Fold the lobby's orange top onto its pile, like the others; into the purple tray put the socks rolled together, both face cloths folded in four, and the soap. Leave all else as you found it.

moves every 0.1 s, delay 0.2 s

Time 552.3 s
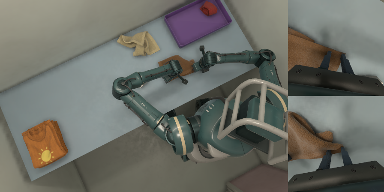C583 R584815332499600504592500540031e659768332 L541814316503600496418500443031e475736287

hold
L500501500500499500500
R500502500 L500502500
hold
R500502500499500500500
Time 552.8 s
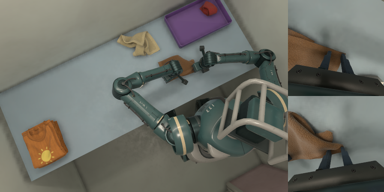C583 R584815332498600504592500540031e659768332 L541814316503600496418500443031e475736287

L500503500
R500502500
R500503500
hold
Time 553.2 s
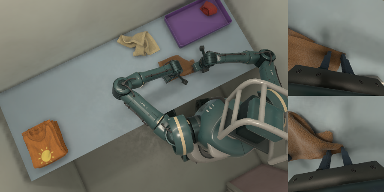C583 R584816332498600503592500540031e659768332 L541814316503600496418500443031e475736287

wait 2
R501502500499500501500 L499502499500500499500
R501502500499500503500 L500502499500500498500
R500503500498500503500 L500502500501499498500
R500503500498500503500
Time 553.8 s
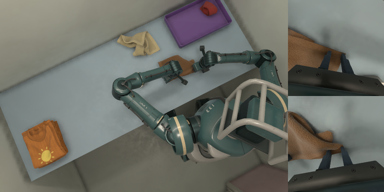C583 R584816332496600503592503540031e661769332 L541814316504600497418502443031e475737286

L500503499500499499500
hold
hold
L500502500
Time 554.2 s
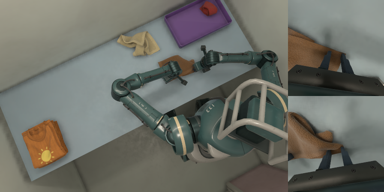C583 R584816332493600501592506540031e662769331 L541814316506600498418503443031e474737285

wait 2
L500502499502500501500
R500503500500500499500 L500502500505500504500
L499502500507499506500
R500503500500500498500 L499502500508499506500
L500502500506500505500
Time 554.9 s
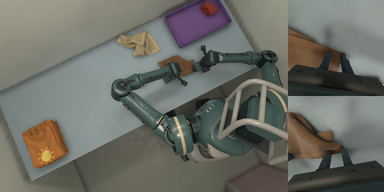C583 R584816332493600501592505540031e662769331 L541814316502600503418503443031e475736286

hold
L500503500
L499503500500499500500
hold
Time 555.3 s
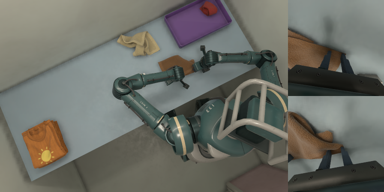C583 R584816332495600502592504540031e661769331 L541814316496599510418503443031e476736288

hold
R500503500500500500497 L500502500500500500497
hold
R501503500500500499497 L499503500
L499503500499499500497
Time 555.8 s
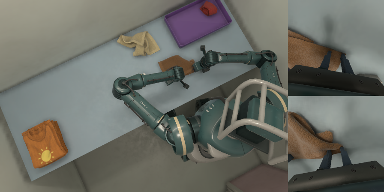C583 R584816332494600502592504540029e661769331 L542814316496599511418503443028e476736288

R500503500500500500497
L499503499500500500497
R500503500500500500497 L499502499500500500500
L499503499499499500497
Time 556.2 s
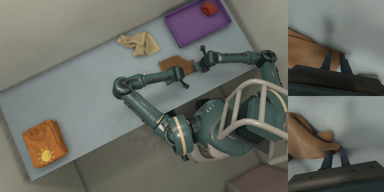C583 R584816332495600502592504540023e661769331 L542814316496599511418503443024e476737287

R500502500500500500497
L499503500500499500497
R500503500499500500497
L499502499499500500497
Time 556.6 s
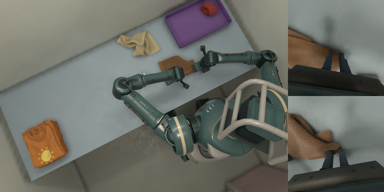C583 R584816332495600502592504540018e661769331 L542814316497599511418503443019e476737287

R500503500500500500497
L499503500500499500497
R500503500500500499497 L499503500500499500500
L499503500499500500497
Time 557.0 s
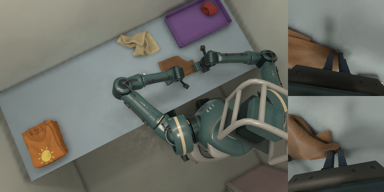C583 R584816332494600502592504540013e661769331 L542814316497599511418503443015e476737287

R500503500499500500497
L499503500500499500497
hold
L499502499500499501497
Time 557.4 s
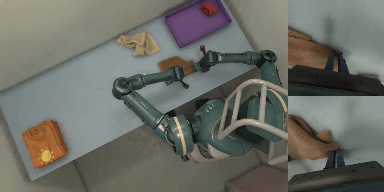C583 R584816332495600502591504540006e661769331 L542814316497599511418503443011e476737287

R500503500500500500497
L499503499499500500497
hold
hold
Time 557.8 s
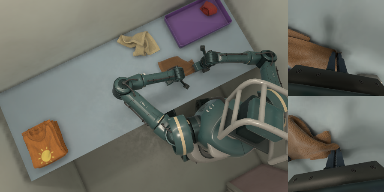C583 R584816332494600502591504540005e661769331 L542814316496599511418503443005e476737288

hold
R500504500500500499507
R500503500 L499503500499499500507
hold
hold
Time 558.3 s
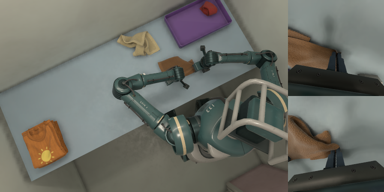C583 R584816332495600502591504540005e661769331 L542814316496599511418503443005e476737288

hold
L499503499500500500500
hold
hold
hold
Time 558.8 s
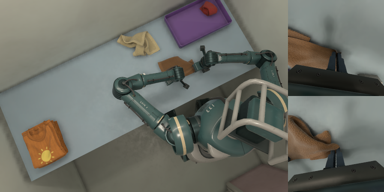C583 R584816332495600502591504540005e661769331 L542814316496599511418503443005e476737287

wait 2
R501500500500497500490 L499498500500499500490
R501497501501494500500 L499492500500499501500
R501492501502491499500 L499486500
R501487501502489499500 L500481501501500501500
R501486501502487499500 L499479501502500502500
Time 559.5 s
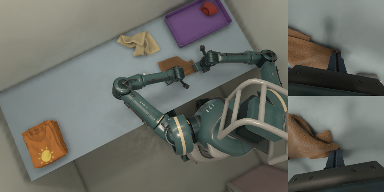C583 R584815332495600503589503546005e661768332 L541812316496599511418503443004e475735287

R501486502503487499500 L500479501
R501486502503487499500 L500480501501500501500
R500486502502487499500 L499480501502500502500
R500486502502487499500 L499480501
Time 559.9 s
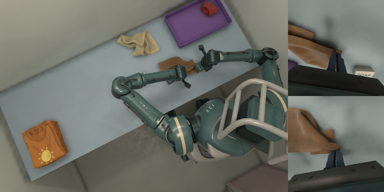C583 R585809333496600505579500561005e661764334 L541803317494599513418502443004e475730287

R501486502502487499500 L500481501502499501500
R501485503503487499500 L499481503503499501500
R501485503503487499500 L498481504503500502500
R500486503503487499500 L497481505503500502500
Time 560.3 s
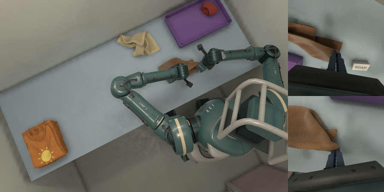C583 R585803334496600507565497576004e661759336 L541794317492598516418503442004e475725286

R500486503504488500500 L497481507503499501500
R500485504505488500500 L496481507503499501500
R500486505505488500500 L495481508504499502500e499486496
R499486506505488500500 L495481509504499502500
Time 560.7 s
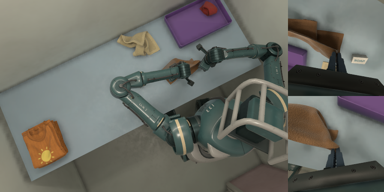C583 R585796335494599512550493586004e661755337 L540786319489597520419503442004e475721285

R498486506505488500500 L495481509503499502500
R498486507505488500500 L495481509503499501500
R498486508505488500500 L495481509503499501500
R498485508505488500500 L495481509504500502500
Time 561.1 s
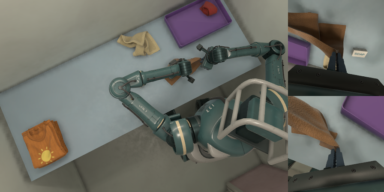C583 R584790338492598518534486593004e661751338 L538777323486596525419504441004e474716283

R497485508505488500500 L495481509504500502500
R497484509506488501500 L496481509503499501500
R497483510506488501500 L496482508503498501500
R497482510505488500500 L496482508503498501500
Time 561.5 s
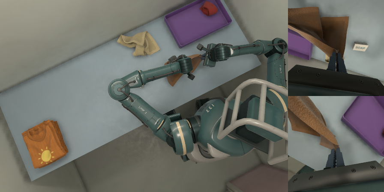C583 R583783341487597523517479596004e662747339 L535769327484594530420506441004e474712282

R497482510505488500500 L496481508503499501500
R496481510506488500500 L495481508503499501500
R496479511506488500500 L495481508504498501500
R496477511506489500500 L495482508504498501500
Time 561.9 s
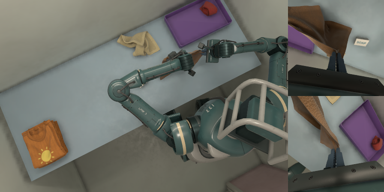C583 R582775346482594528499472596004e663742339 L534761330482592534421507439004e475709281

R496475513506489499500 L495482509503498501500e501490496
R495472514507489499500 L495481509503499501500
R494469515507490499500 L495481509503499501500
R493466517507490499500 L495482509504498500500
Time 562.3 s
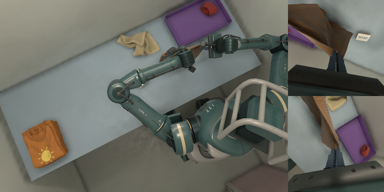C583 R580765351478592532483464592004e663737340 L531753334480590538422509438004e475706279

R492465518507490499500 L495482509504498501500
R492466517507490500500 L496483508503499501500
R493469515506491500500 L497485507502499501500
R495475512505493500500 L497488506502499500500
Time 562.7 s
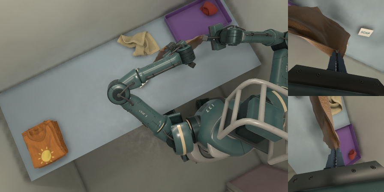C583 R577750358473589538469455584004e660729341 L529745338478588542423511437004e476703279

R497482509503495499500 L497492504502499500500
R498491505502498500500 L498496502
hold
hold
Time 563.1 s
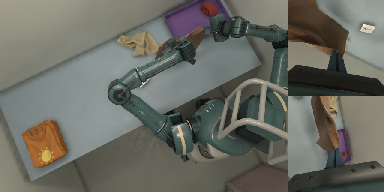C583 R575740363470587540461451578004e659726341 L528740340477587544424512436004e476702278

hold
hold
hold
hold
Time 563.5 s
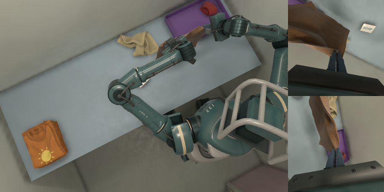C583 R575740363470586541462450578004e659726341 L528740340477587544424512436004e476702278

hold
hold
hold
hold
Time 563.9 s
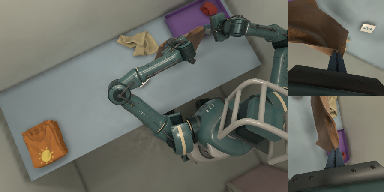C583 R575740363470586541462450578004e659726341 L528740340477587544424512436004e476702278

hold
hold
hold
hold
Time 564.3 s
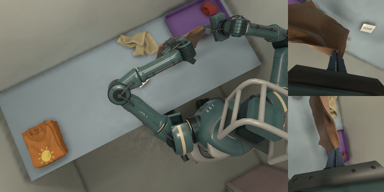C583 R575740363470586541462450578004e659726341 L528740340477587544424512436004e476702278

hold
hold
hold
hold
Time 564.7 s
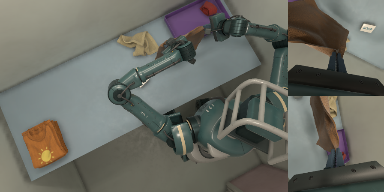C583 R575740363470586541462450578004e659726341 L528740340477587544424512436004e476702278

hold
hold
hold
hold
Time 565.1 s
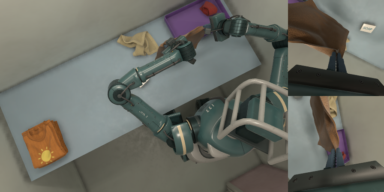C583 R575740363470586541462450578004e659726341 L528740340477587544424512436004e476702278

hold
hold
hold
hold
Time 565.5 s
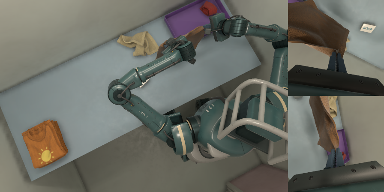C583 R575740363470586541462450578004e659726341 L528740340477587544424512436004e476702278

hold
hold
hold
hold
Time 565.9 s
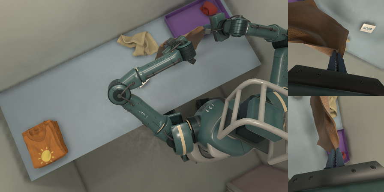C583 R575740363470586541462450578004e659726341 L528740340477587544424512436004e476702278

hold
R500501500500500499500 L500501500
R499506502501501497500 L498508502
R497512503502502495500 L496516501500501500500
R500518498502502495500e497499500 L500519491
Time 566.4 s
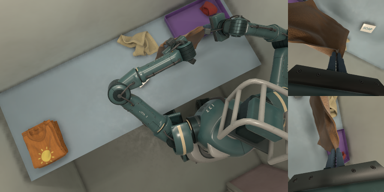C583 R575741363471587541461450578004e658726341 L528741340477587544424512436004e476703278

R504521490501502496500e502503500 L506520480499500499500e495504496
R511520478499501497500 L511520473497500498500e497501497
R514521470497500497500 L512521470496500497500
R513524470495500497500 L510524471494500497500
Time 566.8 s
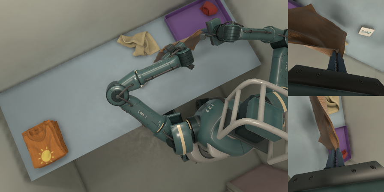C583 R577750359478588543460452578004e658727341 L530750333479588543424512436004e474705277

R510526472494500497500 L508526473493500497500
R510528474493500496500 L509528475493500497500
R510530476492500496500 L510529476493500496500
R511530477492500496500 L511529477492500495500
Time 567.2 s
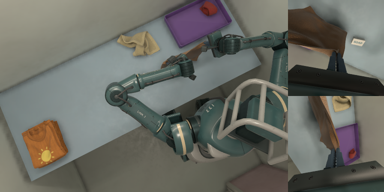C583 R582761347482592536459460582004e661732341 L534761321483592535424510436004e472709277

R512530477491500495500 L511529478491499495500
R512530477490500495500 L511529478491499496500
R512530477490500495500 L511529478491500496500e500511506
R511530477491499495500 L511529478491500495500
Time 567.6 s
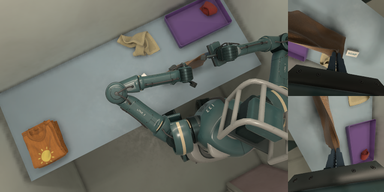C583 R586774336489597523457474586004e663739340 L539774312489597522425507434004e472715280

R511530478491499495500 L511529477491500495500
R511530478490500495500 L511529478491500495500
R512530478490500495500 L511529478490500495500
R512529478491500495500 L511529478490500496500
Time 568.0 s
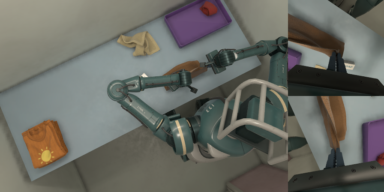C583 R591787326496599509455490589004e665746338 L543787302496599509425503434004e472722283

R512530478490500495500 L511529478491500496500
R511529478490500495500 L511528478491500495500
R511529478490500495500 L511528478491500495500
R510527479491500496500e504512495 L509526480491500496500e503518502
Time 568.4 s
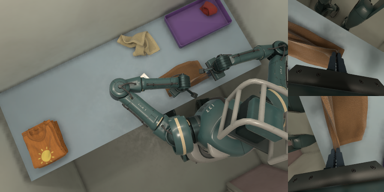C583 R596800317503600495455506589004e667754336 L548800292503600495425499434004e473731285

R509524482492500496500e504511495 L508523482492500496500e503515502
R507518487494500497500 L507517486494500497500
R505513490496500498500 L505512491496500498500
R503507495498500499500 L502507495
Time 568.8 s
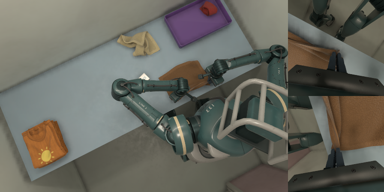C583 R600811309509598483455519588004e668759334 L552810285508598484425495434004e475739286

R501502498499500499500
L500500500
hold
L500500500499500500500
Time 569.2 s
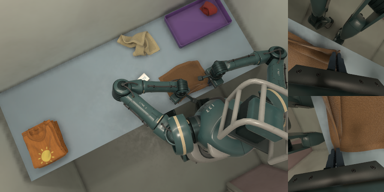C583 R601812307510598482456521587004e668761333 L553812283509598482425495434004e475740286

hold
R501499498498500500500 L501499498499500500500
R502497495496500499500 L502496495497500499500
R504496491495501497500 L505494491495500497500
